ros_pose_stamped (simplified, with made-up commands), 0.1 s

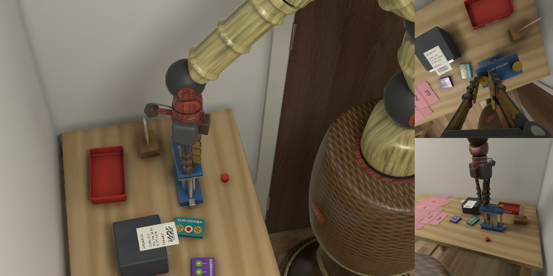R 497 -131 166, -1 0 -100, -49 -87 1, 23. Camera 749 713 1359, -21 -59 -78, -95 32 0
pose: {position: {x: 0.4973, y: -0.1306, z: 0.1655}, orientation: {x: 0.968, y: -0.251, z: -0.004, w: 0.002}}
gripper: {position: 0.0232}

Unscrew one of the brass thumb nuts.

pose: {position: {x: 0.4976, y: -0.1306, z: 0.1679}, orientation: {x: 0.916, y: -0.400, z: -0.005, w: 0.001}}
gripper: {position: 0.0382}
